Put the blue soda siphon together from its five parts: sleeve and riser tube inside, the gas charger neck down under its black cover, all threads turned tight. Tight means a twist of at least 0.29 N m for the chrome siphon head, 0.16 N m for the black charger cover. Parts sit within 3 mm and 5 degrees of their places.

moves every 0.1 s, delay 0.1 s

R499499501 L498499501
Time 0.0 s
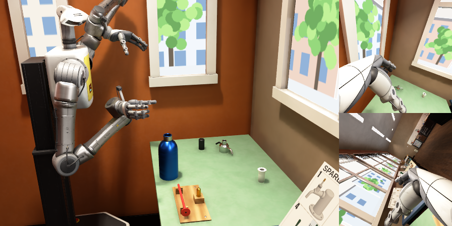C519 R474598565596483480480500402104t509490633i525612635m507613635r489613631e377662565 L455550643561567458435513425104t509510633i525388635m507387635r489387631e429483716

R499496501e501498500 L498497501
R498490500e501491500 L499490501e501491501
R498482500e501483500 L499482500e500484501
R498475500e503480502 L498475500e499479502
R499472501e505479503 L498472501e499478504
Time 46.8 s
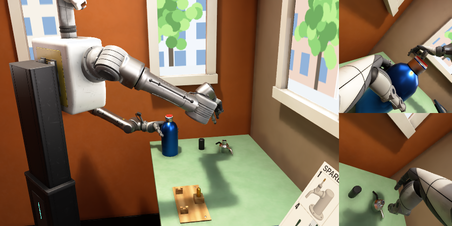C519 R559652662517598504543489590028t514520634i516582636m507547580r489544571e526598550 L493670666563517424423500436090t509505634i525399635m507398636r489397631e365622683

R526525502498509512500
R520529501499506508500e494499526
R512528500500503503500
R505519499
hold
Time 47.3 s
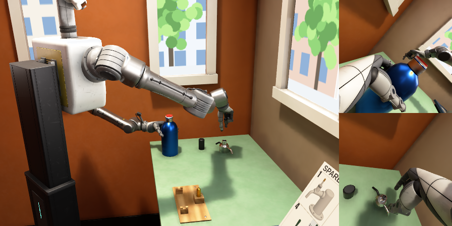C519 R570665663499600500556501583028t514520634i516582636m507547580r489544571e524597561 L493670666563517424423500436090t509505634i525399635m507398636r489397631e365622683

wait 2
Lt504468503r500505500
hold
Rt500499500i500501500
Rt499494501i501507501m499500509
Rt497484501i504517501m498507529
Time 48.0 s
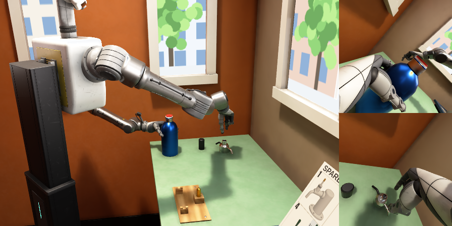C519 R570667663500600500556500583029t513520634i516582636m507547580r489544571e523598562 L493670666563517424423500436090t509505634i525399635m507398636r489397631e365622683

Rt496477500i507525500m498534549
Rt496477498i506522498m500560544
Rt498484498i506514498m501551525
Rm503535505
Rm501514500
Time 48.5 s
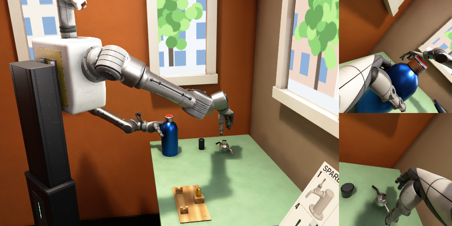C519 R570667663500600500556500583096t509493634i524610635m506599635r489544571e523598562 L493670666563517424423500436090t509505634i525399635m507398636r489397631e365622683

hold
hold
R500512505t501506501i500495501m500495500
R501525511t502510501i500491501m500491500
R500533512t502512501i500489501m500489500
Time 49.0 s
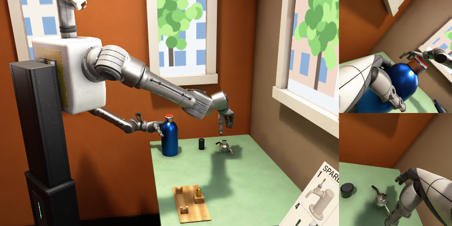C519 R571671664499600500556501583100t509493633i526610635m507610635r489544571e520599567 L493670665563517424423500436090t510505635i525399635m507398636r489397631e365622683

R500532509t502511500i500490500m500489500
R499527504500500499500t502511500i500490500m500489500
R499519502t502511500i500491500m500489500
R499513500t502511500i500490500m500489500
R499510500t502511500i500490500m500489500
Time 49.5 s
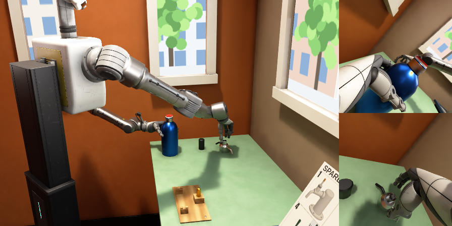C519 R571685668499600500556500583065t512511634i526593636m507592635r489544571e512602579 L493670666563517424423500436090t510505635i525399635m507398636r489397631e365622683

R499506498t502510500i500490499m500489500
Rt501508500i500490499m500495499
R498499498t500502500i500495500m500495500
Rt500502500i500496500m500497500
Rt500503500i500499500m500497500r500500499
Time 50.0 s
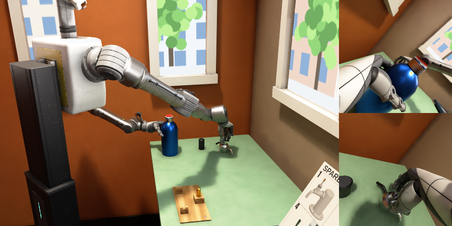C519 R571687668500600500556500583041t514523634i526580635m506581635r489544571e510602581 L493670666563517424423500436090t510505635i525399635m507398636r489397631e365622683

Rt500499500i500499500m500499500r500499500
Rt500502500i500498500m500498500
R497498497t500499500i500499500m500499500
R497497496
Rm500501500r500501500
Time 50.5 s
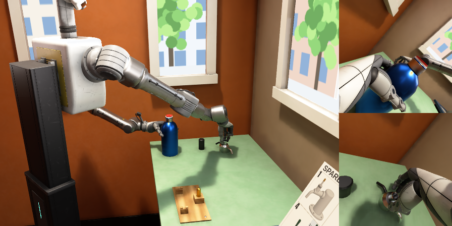C519 R571687668500600500556500583037t514524634i526577635m506577635r489543571e510602581 L493670666563517424423500436090t510505635i525399635m507398636r489397631e365622683

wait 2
Rt500501500i500499500m500499500
Rt501505500i500496500m500495500
Rt501508500i500492500m500492500
Rt502510500i500490500m500489500
Rt500502500i500499500m500499500
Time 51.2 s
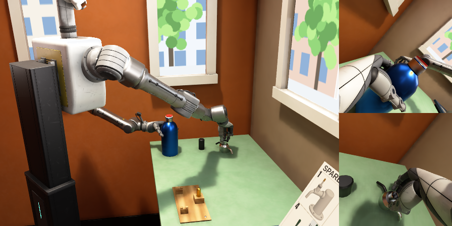C519 R571687668500600500556500583027t515529634i526572635m506572635r489544571e511603579 L493670666563517424423500436090t510505635i525399635m507398636r489397631e365622683

Rt501508498i499496499m500496498r500500498
Rt501513496i499495498m500495497r500500497
Rt501511497i499495499m500495498r500500497
Rt500511497i500495498m500495498r500500497
Rt500510497r500500497
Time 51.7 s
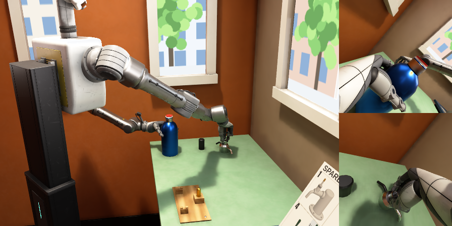C519 R571687668500600500556500583019t516534633i525568635m507569634r489544569e511603579 L493670666563517424423500436090t510505635i525399635m507398636r489397631e365622683

Rt500511497m500494498r500500497
Rt500511497i499495499r500500497
Rt500511497r500501497
Rt500511497r500501497
R498493499t500512497m500494498r500501497
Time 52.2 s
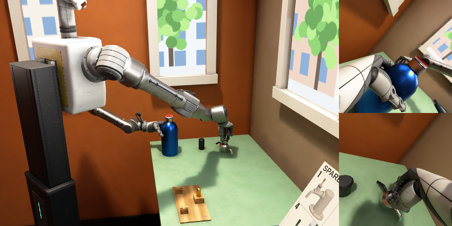C519 R571687668500600500556500583018t516534633i526568635m507569634r489544564e511603579 L493670666563517424423500436090t510505635i525399635m507398636r489397631e365622683

R498486498t501512497i499494499
R498477498t501513497m500493498r500501498
R497469498500499500500t501513496i499493498
R492460499500496500500t501515495i499492497m500491497r499501499e520486479 Lm499512500r499506501
R485454498500492500500t501517494i499491497m499490496
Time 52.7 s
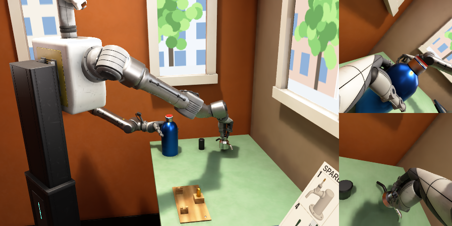C519 R571677668500600500555500584018t516534634i526568635m507569635r489546560e518600570 L493670666563517424423500436090t510505635i525399635m507398636r489397631e365622683

R478453498500486500500t501518494
R474455499500482501500t501517494
R471458499500480501500t501517495
R470459499500479501500t501517495
R469460499499479501500t501517495
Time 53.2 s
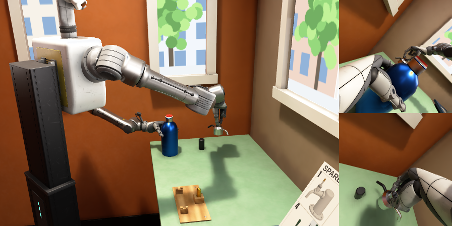C519 R560657667501600500534499594017t516534633i526568635m506568635r488546560e527592559 L493670665563517424423500436090t509505634i525399635m506398636r489397632e365622683

R468460499499479501500t501517494
R467460500500479501500t501517494
R466461500500479502500t501517494e510474499
R464463500499480501500t501517494e509474503
R463465499499480501500t501517494i498491497
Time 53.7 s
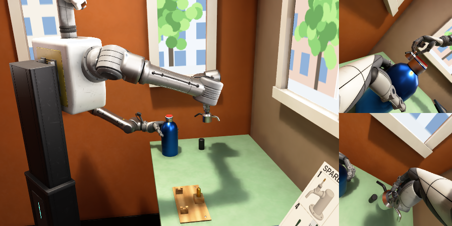C519 R543635666501600500494500600017t516534633i526568635m506568635r488546560e534578554 L493670665563517424423500436090t509505634i525399635m506398636r489397632e365622683

R460468499499479501500t501517494
R459470500500479501500t501517495
R456474500500479501500t501517495 Lm499512499r500504500
R454479499499480501500t501517495
R451486499499480501500t501517494
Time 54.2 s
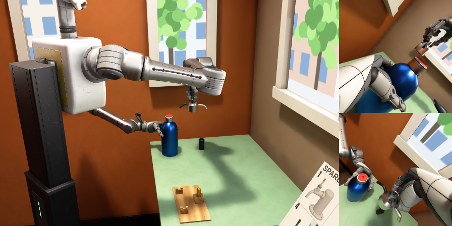C519 R522621666501600500459500591017t516534634i526568635m506568635r488546560e536570556 L493670665563517424423500436090t509505634i525399635m506398636r489397631e365622683

R450493500500480501500t501517494
R450500500500483501500t501517494
R452505499500487501500t501517495
R462509499499493501500t501517495
R475512499t501517495
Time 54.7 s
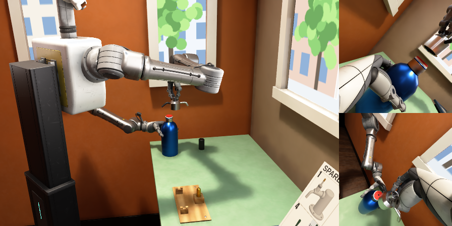C519 R497620665501600500435501576017t516534634i526568635m506568635r488546560e534573562 L493670665563517424423500436090t509505634i525399635m506398636r489397631e365622683

R486513499500499501500t501517494
R493512499t500517494
R497507499t500517494
Rt500517494
Rt500517495
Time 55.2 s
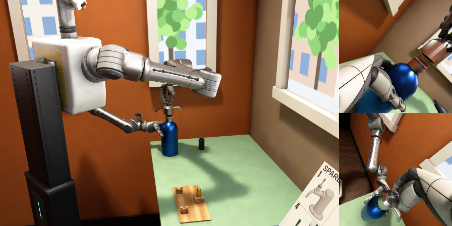C519 R492626665500600499434501575017t516534634i526568635m506568635r488546560e532576563 L493670665563517424423500436090t509505634i525399635m506398636r489397631e365622683

Rt500517495
Rt500517495
Rt500517494
R500499500t500517494
R501500501t500517494
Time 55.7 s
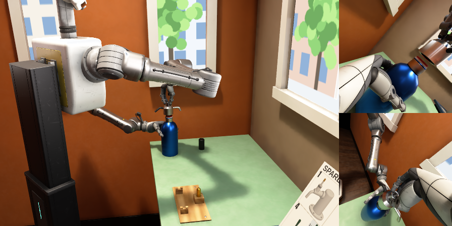C519 R492626665500600500434500575017t516534634i526568635m506568635r488546560e532576563 L493670665563517424423500436090t509505634i525399635m506398636r489397631e365622683

Rt500517494
Rt500517494
Rt500517495
Rt500517495
R500499499t500517495
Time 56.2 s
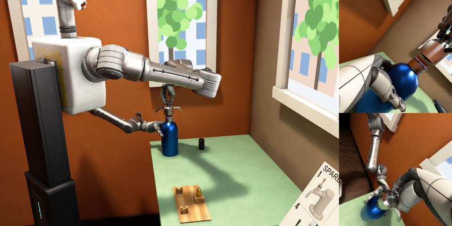C519 R493626665500600500434500575017t516534634i526568635m506567635r488546560e532576563 L493670665563517424423500436090t509505634i525399635m506398636r489397631e365622683

R501500498502501501500t500517494
R502502497504501502500t500517494
R501504497503500502500t500517494
R500504498t500517494
R499504499t500517494
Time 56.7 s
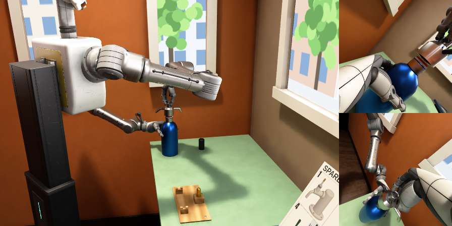C519 R493628664498600503434496575017t516534633i526568635m506568635r488546560e532579561 L493670665563517424423500436090t509505634i525399635m506398636r489397631e365622683

R499504500t500517495m501492497
R499504500t500517495
R499504499t500517495
R499504499t500517494
R500504499t500517494
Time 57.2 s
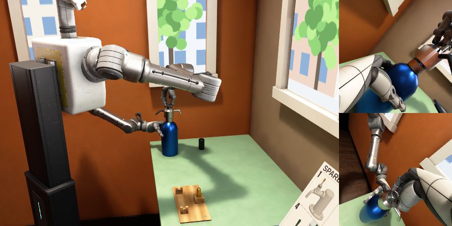C519 R493630665498600503434496575017t516534634i526568635m507568635r488546560e532580560 L493670665563517424423500436090t509505634i525399635m506398636r489397631e365622683

R500504499t500517494
R499504499t500517494
R499504499t500517494
R499504499t500517494m499491496
Rt500517494
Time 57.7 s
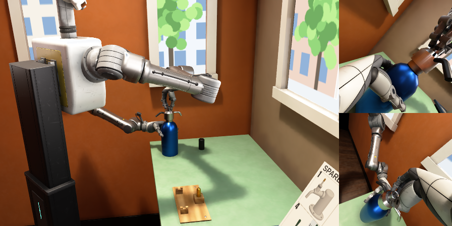C519 R493633665498600503434496575017t516534633i526568635m507568635r488546560e531582560 L493670665563517424423500436090t509505634i525399635m506398636r489397631e365622683

Rt500517495
Rt500516495
Rt500516495
R501500499500503500500t500516495
R500500499499515500500t500516495
R500500498499530500500t500516495
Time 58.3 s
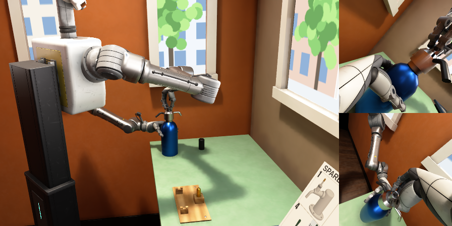C519 R493633665498600503435496576017t516535633i526568635m507568635r488546560e531582560 L493670666563517424423500436090t509505634i525399635m506398636r489397631e365622683

R500500498499543500500t500516495 L499502498
R499500498499552501500t500516495
R499500499499556501500t500516495
R499500500499557500500t500517495
R499500500499557499500t500517495
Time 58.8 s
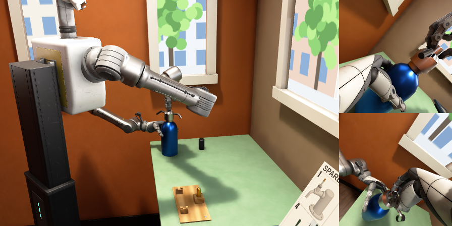C519 R493633664498600501514499599017t516534633i526568635m507568635r488546560e522600559 L493670665563517424423500436090t509505634i525399635m506398636r489397631e365622684

R498500500499558499500t500517495
R499500500499558499500t500517495 L499502498500499500500t504469503r500505501
R499500500498554499500t500517495
R497500500498542499500t500518495m500492497e486490540
R497500500499532499500t500518494e525445535
